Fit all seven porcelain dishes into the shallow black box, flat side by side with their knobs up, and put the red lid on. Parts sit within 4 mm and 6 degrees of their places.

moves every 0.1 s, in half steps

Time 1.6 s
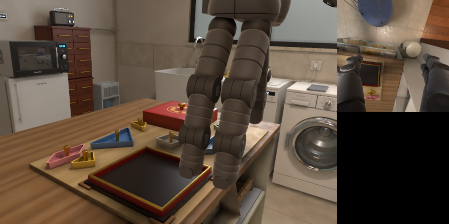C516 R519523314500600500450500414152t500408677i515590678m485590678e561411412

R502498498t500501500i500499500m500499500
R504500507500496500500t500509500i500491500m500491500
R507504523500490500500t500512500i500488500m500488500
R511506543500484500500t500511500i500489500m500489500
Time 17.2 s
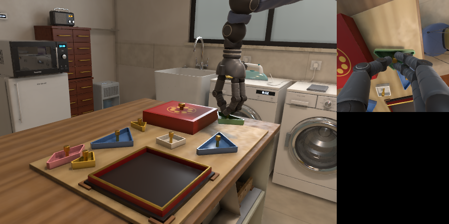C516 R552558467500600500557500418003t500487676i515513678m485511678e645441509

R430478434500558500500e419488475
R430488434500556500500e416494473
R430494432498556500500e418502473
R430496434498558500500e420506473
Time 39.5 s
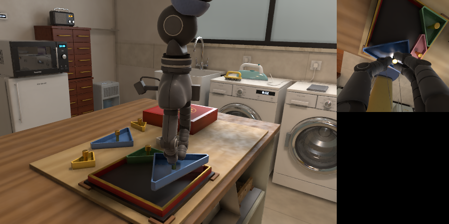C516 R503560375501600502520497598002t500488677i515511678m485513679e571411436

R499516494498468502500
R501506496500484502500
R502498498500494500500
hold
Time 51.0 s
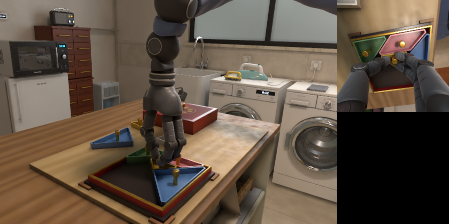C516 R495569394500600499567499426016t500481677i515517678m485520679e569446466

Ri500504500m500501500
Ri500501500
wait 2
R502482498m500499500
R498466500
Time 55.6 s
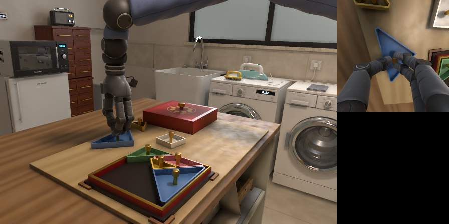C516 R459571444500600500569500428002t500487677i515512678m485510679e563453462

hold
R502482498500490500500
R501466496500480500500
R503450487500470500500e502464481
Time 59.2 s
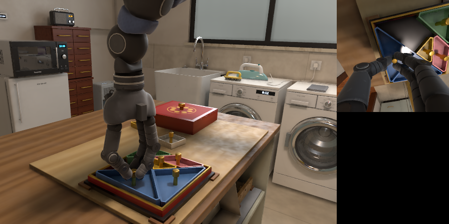C516 R481568371502600501577498564002t500487677i515512678m485510679e557429431

hold
R502500498
Rt500501499i500500499m500499499
Rt500496499i500504499m500505499
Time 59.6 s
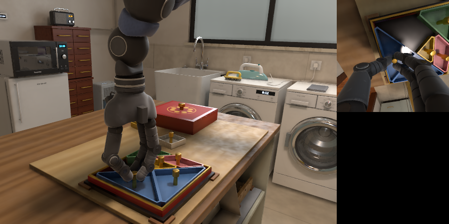C516 R481569371502600501577498564002t500487677i515512678m485510679e556430431

Rt500493500i500507500m500509499
Rt500493500i500507500m500509499
Rm500507500
Rm500503500
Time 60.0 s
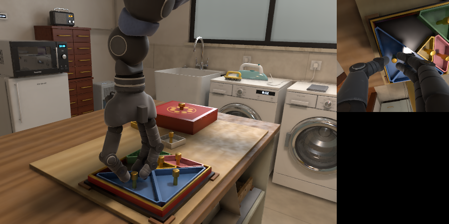C516 R481569371502600501577498564018t500479677i515519678m485520678e556429431

hold
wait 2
R501484496500498500500
R502468500500494500500
R509462521500492500500
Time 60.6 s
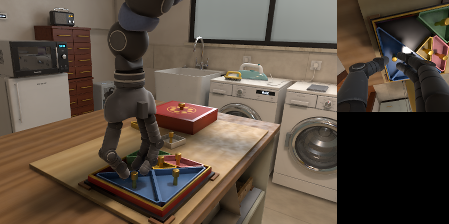C516 R481565371502600501575498566018t500479677i515519678m485520678e558427431

R516466544500490500500
R522476571500488500500
R528486590500488500500e543482556
R530492598498490500500e546484561
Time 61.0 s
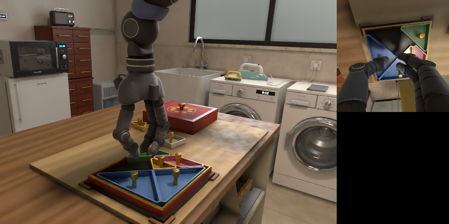C516 R486560386502600501569498572018t500479677i515519678m485520678e566422441

R530494598500488500500
R529496596500488500500
R531498594500490500500e544522580
R530498598502490502500e546530586
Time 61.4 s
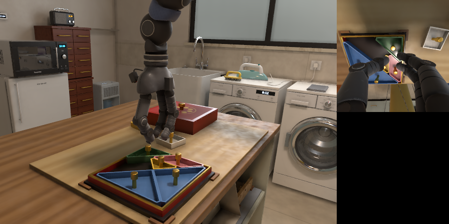C516 R492560406501600500564499577018t500479677i515519678m485520678e578421457

R530500600502488500500e545536584
R531498595500488500500e547528574
R530500590500488500500e548530567
R526500578502488500500e540536561
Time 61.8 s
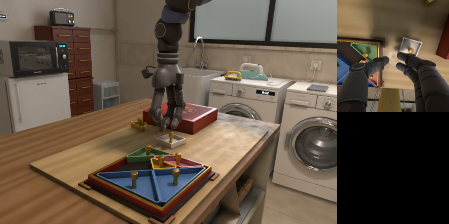C516 R499560431500600499555500583018t500479677i515519678m485520678e590427474

R520504563502490500500
R514506546502492500500
R508506527502494500500
R504502509
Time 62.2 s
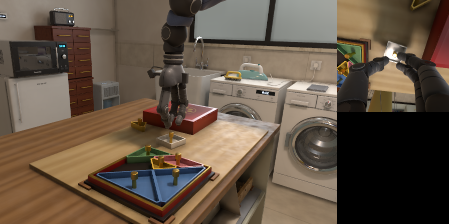C516 R503562442500600500550500587018t500479677i515519678m485520678e595430481

hold
R502498498
hold
R502500498
R500508498e496520511
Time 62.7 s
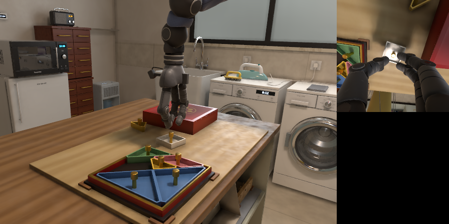C516 R503562443501600500550500587018t500479677i515519678m485520678e595430481

R500518498e494536518
R500528498e493546522
R502532498e492542518
R501526496e492528510
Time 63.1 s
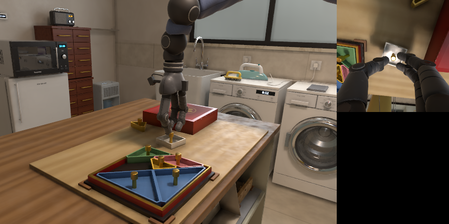C516 R503568443501600500550500587018t500479677i515519678m485520678e594438485

R501518496e493518506
R501508496e497510503
hold
hold
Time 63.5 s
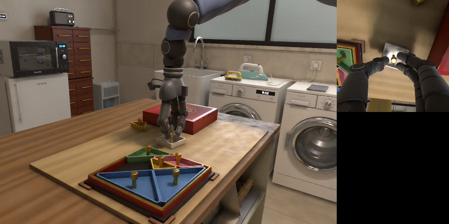C516 R503571443500600500550500587018t500479677i515519678m485520678e593440485

Rt500504500i500497500m500497500
Rt500505500i500496500m500496500
Rt500505500
Rt500505500i500496500m500496500
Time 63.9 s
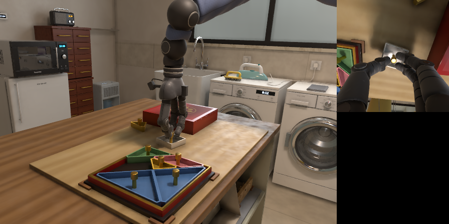C516 R503571443500600500550500587011t500483677i515516678m485517678e593440485

Rt500505500i500496500m500496500
Rt500505500i500496500m500496500
Rt500499500i500496500m500496500
Ri500501500m500496500
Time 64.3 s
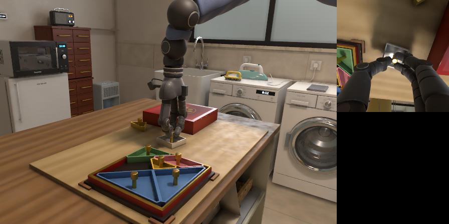C516 R503571443500600500550500587005t500486677i515513678m485512678e593440485

Rm500496500
Rm500495500
Rt500502500i500499500m500499500
Rt500504498i500497499m500499499
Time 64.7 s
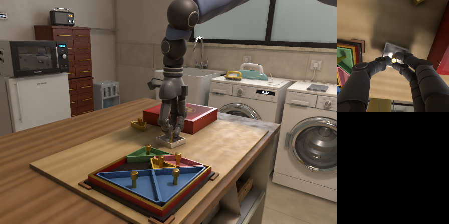C516 R503571443500600500550500587005t500485677i515514678m485509678e593440485

hold
Rt500504499i500497499m500499499
hold
hold
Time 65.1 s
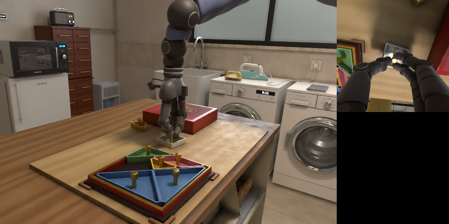C516 R503571443500600500550500587003t500486677i515514678m485510678e593440485

R502484498500504500500t500502499
R499466496500508500500i500497499
R498448492500514500500
R495436485502518500500
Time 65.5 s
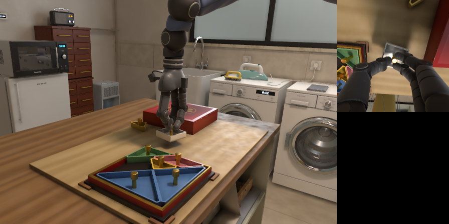C516 R503563442500600500557500582003t500486676i515514678m485510678e595437485

R486430466502520500500
R478432446500520500500
R468444429500520500500e464476457
R463462418502518498500
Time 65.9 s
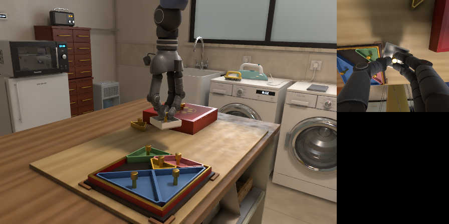C516 R497550429500600500568499573003t500486676i515513678m485510677e591431478

R462478410502518498500
R461490406500520500500
R461496408500520500500
R462502410500520500500e440514444
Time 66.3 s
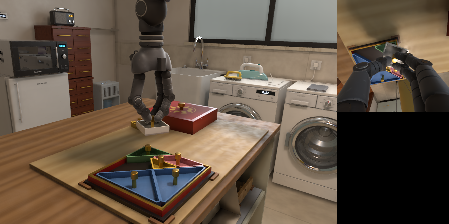C516 R488549409502600501579498562003t500486676i515513678m485510677e577431466

R462514412500520500500e442518443
R468526419500518500500
R476536440500518502500
R484542463500520502500
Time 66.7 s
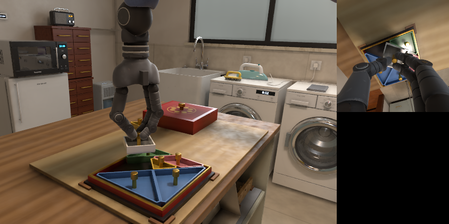C516 R481556394502600501587498549003t500486676i515513678m485510677e566436455

R494540481500516500500
R498528492500510500500
R501514496
R501502496500502502500
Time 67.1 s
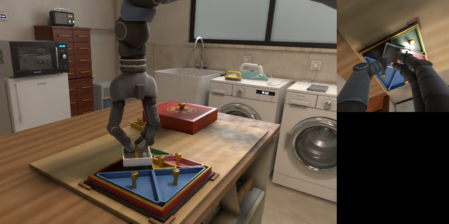C516 R480562393502600501590498543003t500486676i515513678m485510677e562441454

hold
R502496498
hold
R502500498
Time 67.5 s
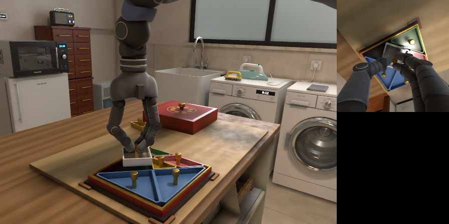C516 R480562393502600501590498543003t500486676i515513678m485510677e562441454

R501502496500502498500
R501504496
R501506496
R502510498
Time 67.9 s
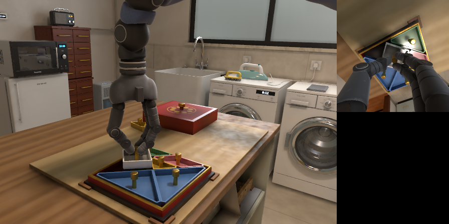C516 R480563392502600501591497542003t500486676i515513678m485510677e562442454

R502514498
R502516498
R502514498
R502510498
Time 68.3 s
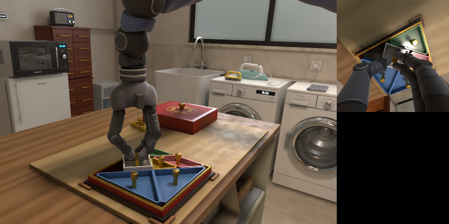C516 R480567393503600501591497542003t500486676i515513678m485510677e561445454

R503506497
R503504497
R502502498
Rt500501500i500499500m500499500
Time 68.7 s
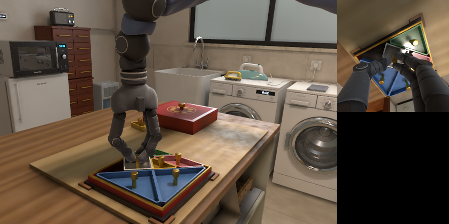C516 R481569393502600501591497542003t500486676i515513678m485510677e561446455

Rt500499500i500501500m500501500
Rt500498500i500502500m500503500
Rt500496500i500504500m500504500
Rt500495500i500505500m500505500
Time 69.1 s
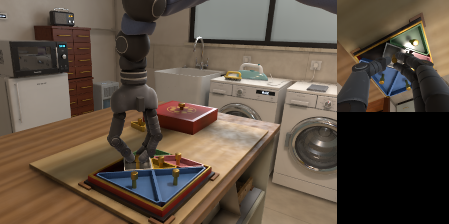C516 R481569393502600501591497542008t500483677i515516678m485512678e561446455

Rt500495500i500506500m500507500
Ri500503500
Ri500501500
Rm500502501
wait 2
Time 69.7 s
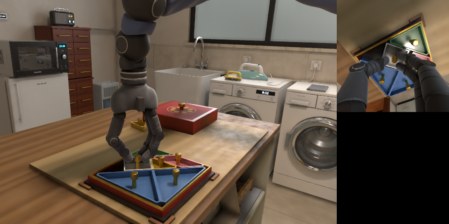C516 R481569393502600501591497542018t500479677i515520678m485519678e561446455

R501482496
R500468500
R498462521500498502500
R498466548
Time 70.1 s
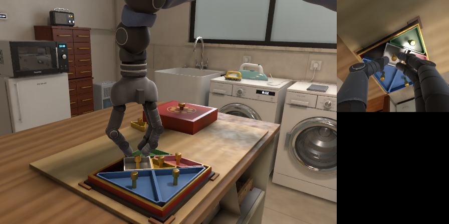C516 R480563394502600501590498543018t500479677i515520678m485519678e563443456

R496476575e527486529
R492486592500498500500
R491492598
R491496600
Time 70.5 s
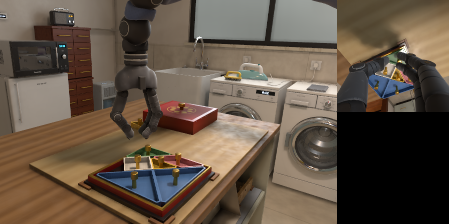C516 R479560414502600500590498544018t500479677i515520678m485519678e570441463

R491496600
R493496600500498502500
R493496600
R492498604502498500500e516504519
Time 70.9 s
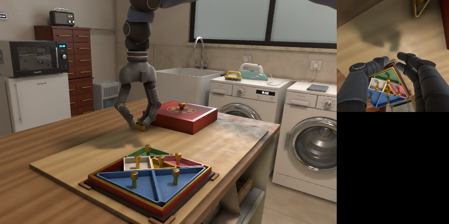C516 R477560437501600500590499545018t500479677i515520678m485519678e576442471

R491498600502498500500e511504514
R491496598e512508516
R493498598502498502500
R493500596
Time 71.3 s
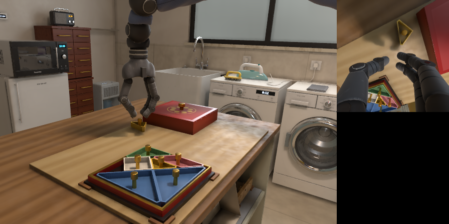C516 R475560457501600500589499546018t500479677i515520678m485519678e580442475

R494500583
R496502566500500502500
R496504546
R498506529502498502500
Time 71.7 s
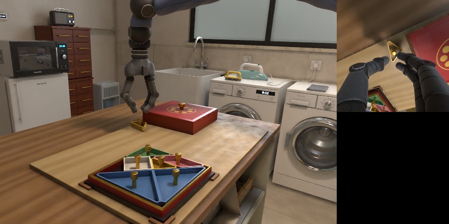C516 R474561476500600499589500546018t500479677i515520678m485519678e581445477

R501504512
hold
hold
hold
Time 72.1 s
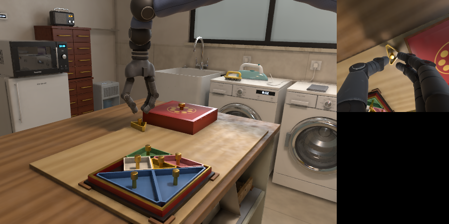C516 R474562478500600500588500547018t500479677i515520678m485519678e581445478

R498506492
R495516489
R496526491
R499532496
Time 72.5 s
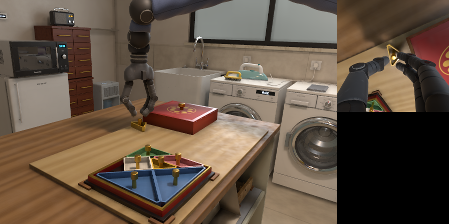C516 R473565477500600500588500547018t500479677i515520678m485519678e579447477

R502528498
R503520497
hold
R502500498
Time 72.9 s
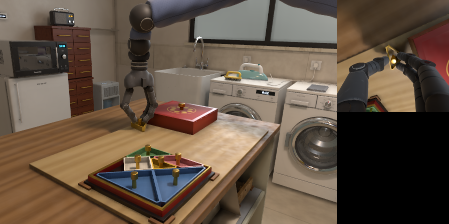C516 R473571477500600500588500547018t500479677i515520678m485519678e579450478

hold
Rt500505500i500495500m500494500
hold
Rt500505500i500495500m500494500
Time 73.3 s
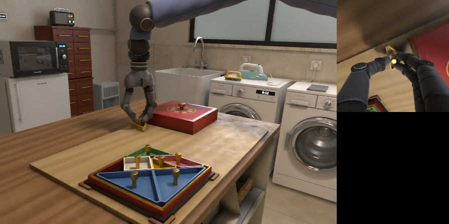C516 R473571477500600500588500547010t500483677i515516678m485515679e579450478

Rt500505500i500495500m500494500
Rt500505500i500495500m500494500
Rt500499500i500495500m500499499
Rt500499500i500495500
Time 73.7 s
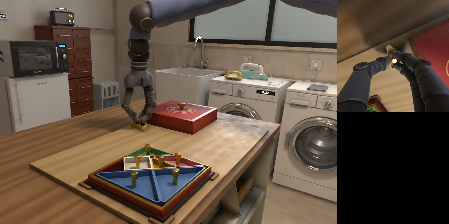C516 R473571477500600500588500547004t500485677i515511678m485512679e579450478

Rt500502499i500499499m500496498
Rt500506498i500499499m500495499
hold
hold
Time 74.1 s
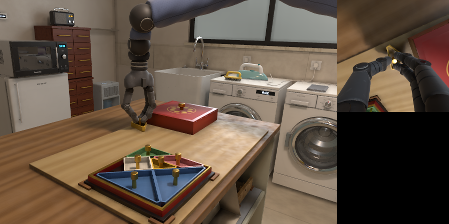C516 R473571477500600500588500547002t500486677i515511678m485511678e579450478

Ri500498499m500496499
hold
hold
R501482496500508500500
R500466492500518500500
